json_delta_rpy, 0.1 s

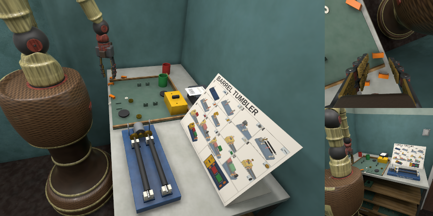R 313 163 82, 0 0 -100, -96 27 0, 51. Base. Camera 448 -859 604, 17 77 -62, 98 -18 4

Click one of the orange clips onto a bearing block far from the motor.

{"arm": {"position": {"x": -0.1, "y": -0.4, "z": -1.8}, "rotation": {"roll": -0.3, "pitch": -1.0, "yaw": -0.3}}}
